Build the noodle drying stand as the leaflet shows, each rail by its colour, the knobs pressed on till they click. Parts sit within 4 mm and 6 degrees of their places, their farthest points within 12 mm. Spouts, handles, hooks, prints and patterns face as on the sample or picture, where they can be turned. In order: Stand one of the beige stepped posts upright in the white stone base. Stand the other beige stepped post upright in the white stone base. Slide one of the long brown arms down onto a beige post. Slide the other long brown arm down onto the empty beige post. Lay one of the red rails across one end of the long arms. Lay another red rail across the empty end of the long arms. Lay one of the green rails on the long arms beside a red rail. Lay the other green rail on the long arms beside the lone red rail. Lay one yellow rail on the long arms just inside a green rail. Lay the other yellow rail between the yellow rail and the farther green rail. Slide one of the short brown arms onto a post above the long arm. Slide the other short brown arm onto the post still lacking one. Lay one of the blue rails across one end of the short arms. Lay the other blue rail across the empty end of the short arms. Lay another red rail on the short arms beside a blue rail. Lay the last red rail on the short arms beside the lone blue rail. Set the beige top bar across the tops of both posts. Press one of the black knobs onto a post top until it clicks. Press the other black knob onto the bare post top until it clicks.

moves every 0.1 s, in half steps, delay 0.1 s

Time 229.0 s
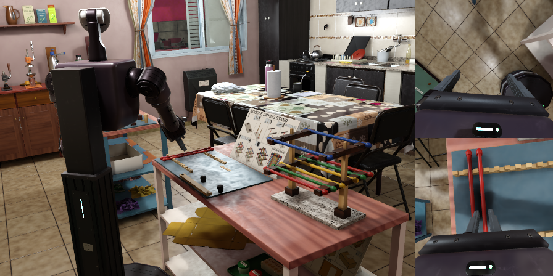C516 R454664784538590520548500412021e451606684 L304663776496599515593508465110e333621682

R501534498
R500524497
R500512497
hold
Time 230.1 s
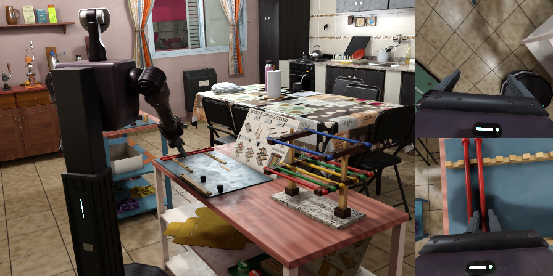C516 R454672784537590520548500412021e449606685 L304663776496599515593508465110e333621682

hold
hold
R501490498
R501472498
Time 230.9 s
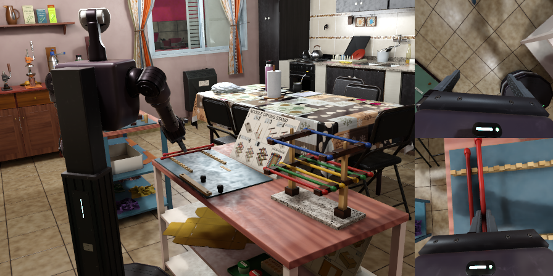C516 R456663783537591521548501412011e452607683 L304663776497599515593508465110e333621682

R563432474508508503500
R574434470509510501500
R579436466510512500500
R583440461510512500500
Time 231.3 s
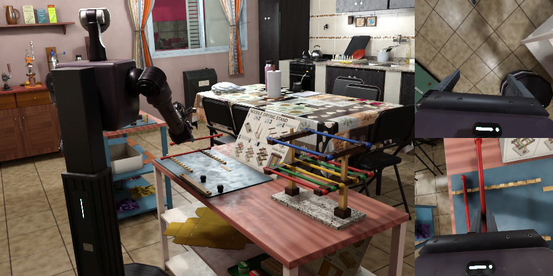C516 R471645778537590525542508410011e462609674 L304663776497599515593508465110e333621682

R586444456510512500500
R586448454511514498500
R587452449510516497500
R586456446508516499500
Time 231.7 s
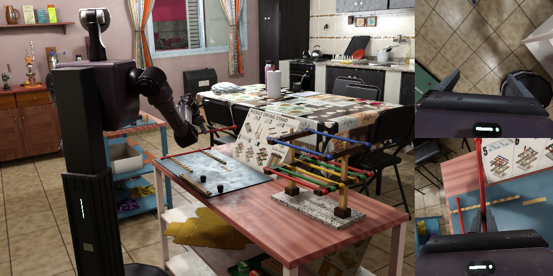C516 R488634770539588528534515407011e467610667 L304663776497599515593508465110e333621682

R587460445508518499500
R587462442508520496500
R585464438508520496500
R584468435507520498500
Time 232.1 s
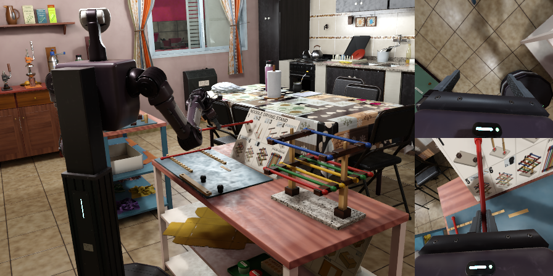C516 R507625757544585528522520405011e471611659 L304663776496599515593508465110e333621682

R584470432506522499500
R582472431505522496500
R579472429505522496500
R579472426505524496500
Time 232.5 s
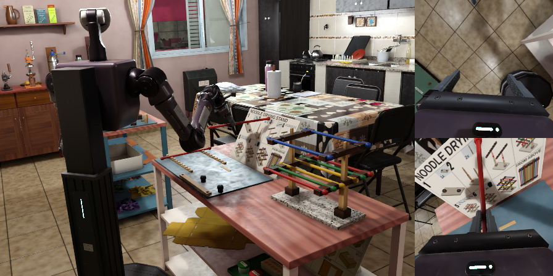C516 R526619743550583525507525403011e474611651 L304663776496599515593509465110e333621682

R578476423504524498500
R577476422504524498500
R575476421504524498500
R573476420504524498500
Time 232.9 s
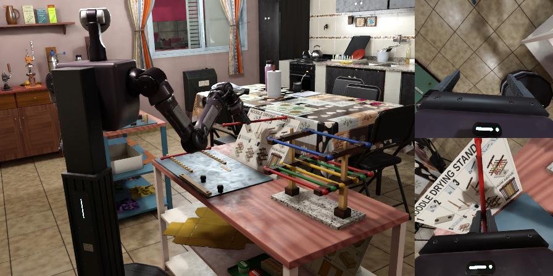C516 R544614726555582518489528405011e476610646 L304663776496599515593509465110e333621682

R570478417504524498500
R567478415504524498500
R566478412504524498500
R565480411502524497500
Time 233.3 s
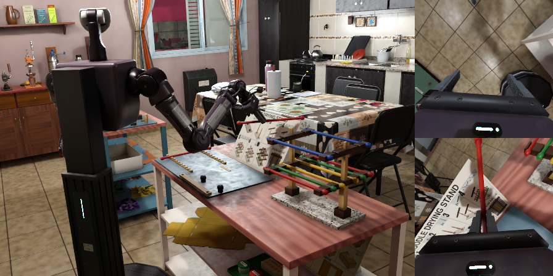C516 R562608706558581510470532410011e479609642 L304663776496599515593509465110e333621682

R562480412501524498500
R559480409503524500500
R556480407506522499500
R554484406504522501500
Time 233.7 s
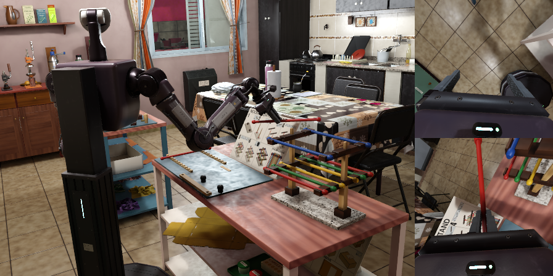C516 R574605688560580502457534417011e482607639 L304663776496599515593509465110e333621682

R552486404503524500500
R551486403503524500500
R549490402504522501500
R546490403504522501500
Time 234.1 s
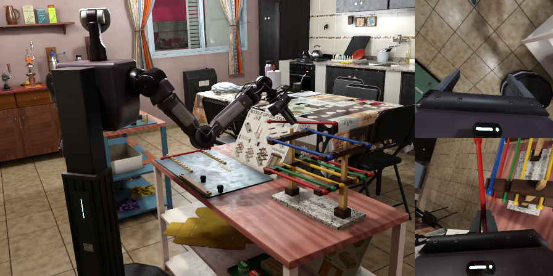C516 R587602667559581494443536427011e485604637 L305663776496599515593509465110e333621682

R543494400504522501500
R540496398507522500500
R535498404507520500500
R530500411504518501500
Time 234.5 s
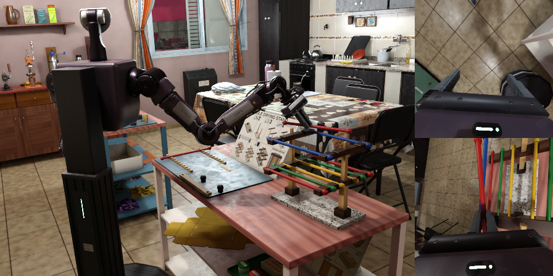C516 R597602645556582488431539439011e490600636 L305663776496599515593509465110e333621682

R525500429504514501500
R515500452503508500500e510490490
R507498470500504500500
R501498481500504500500
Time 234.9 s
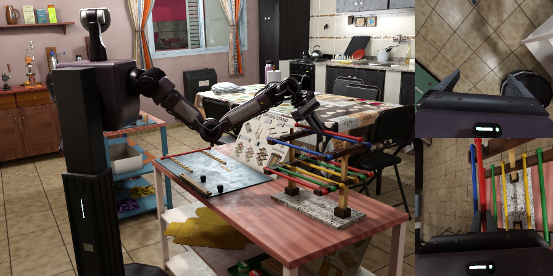C516 R603602629554583485425540448011e493596634 L305663776496599515593509465110e333621682

R500498490
hold
hold
hold
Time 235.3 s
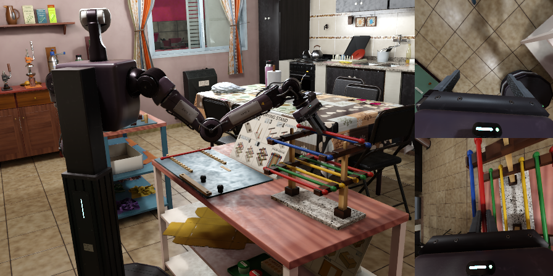C516 R604603627554583484424540450011e493596633 L305663776496599515593509465110e333621682

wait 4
R494496501
hold
hold
R496498499
hold
hold
R497504498
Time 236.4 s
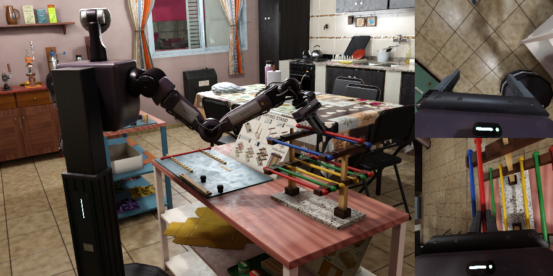C516 R604603627554583484424540450011e493596633 L305663776496599515593509465110e333621682

R496514495
R496518495
R497518498
R497516500
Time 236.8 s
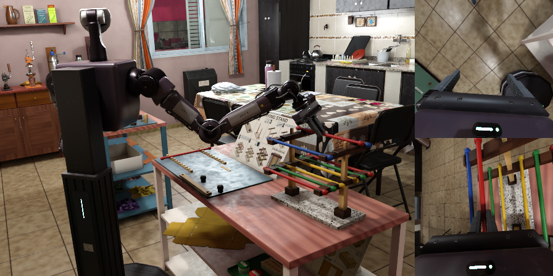C516 R603605626554583485424540450011e492597634 L305663776496599515593509465110e333621682

R497516500
R497510498
R497502498
hold
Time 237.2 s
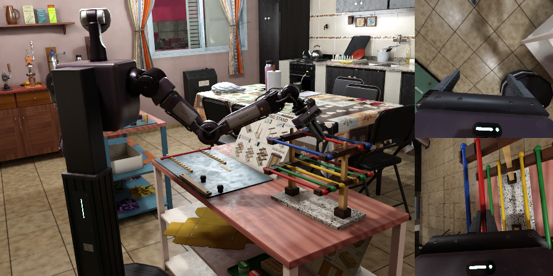C516 R603609626554583484424540450011e491598634 L305663776496599515593509465110e333621682

hold
R497498500501500498513
hold
R497498498500500500500
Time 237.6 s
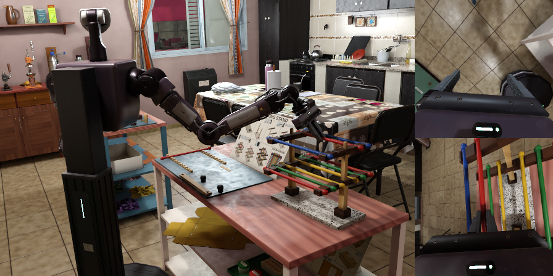C516 R603609627554583485424541450011e491598634 L305663776496599515593509465110e333621682

hold
hold
hold
R494492501
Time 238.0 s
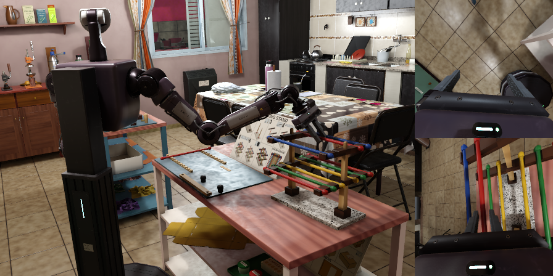C516 R603609626554583485424540450024e491598634 L305663776496599515593509465110e333621682

R488480503
R480470507
R471466516500498500500
R466468532498494499500
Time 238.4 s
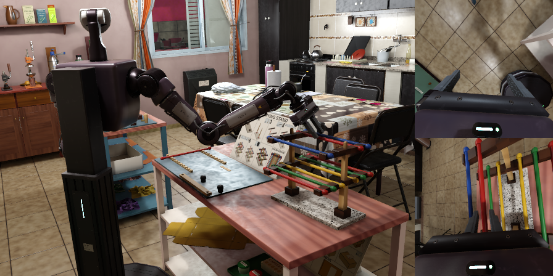C516 R601605628554583485424541449024e490599633 L305663776496599515593509465110e333621682

R460472558497490498500
R456480581495488496500
R453492592494484498500
R452502596496482499500
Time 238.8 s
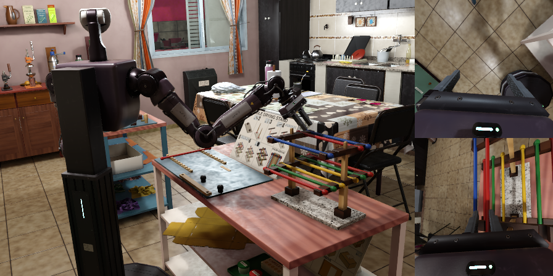C516 R592600643557581487429540442024e487602632 L304663776496599515593509465110e333621682

R454510597496480499500
R454514597496480499500
R452520596496480499500
R452522593496480499500
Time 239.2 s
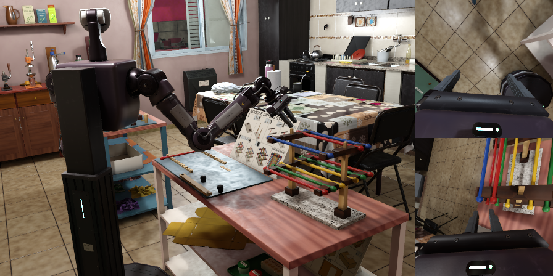C516 R582603665559580492439538431024e483605633 L305663776496599515593509465110e333621682

R448524591496480502500
R447526590496480502500
R445528589496480502500
R444530588496480502500
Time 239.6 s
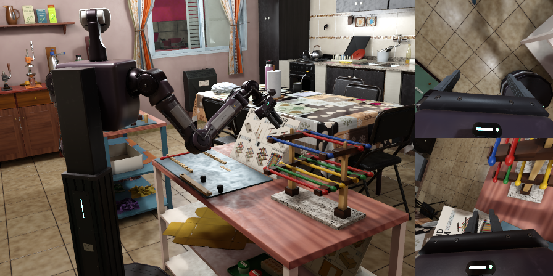C516 R571609685559581498450535421024e480608634 L304663776496599515593509465110e333621682

R441530588496480502500
R439530587495480504500
R437530583495480504500
R437530580495478504500
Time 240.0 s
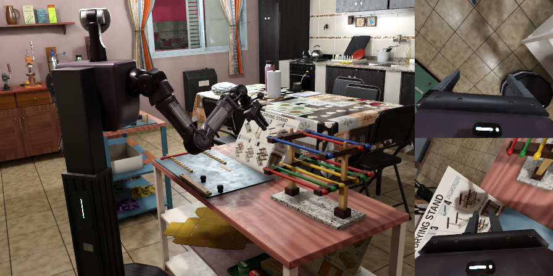C516 R558616705557582503462530413024e479609637 L304663776496599515593509465110e333621682

R432530579495478504500
R431530578495480504500
R429532577495480504500
R427532576495480504500
